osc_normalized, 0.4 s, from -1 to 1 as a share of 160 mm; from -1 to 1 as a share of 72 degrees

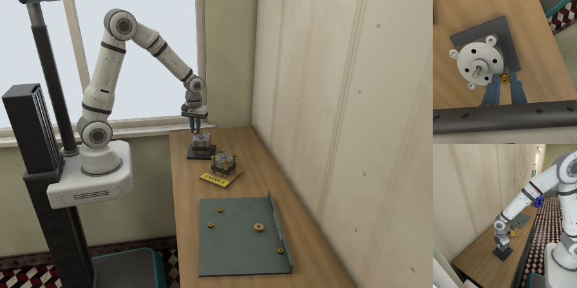R 471 111 101, 0 1 -100, -84 54 0, 15. Camera 237 -1171 735, 22 85 -48, 97 -25 -1

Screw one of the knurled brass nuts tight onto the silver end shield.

[0.002, -0.004, 0.005, 0.001, 0.000, -0.624, 1.00]
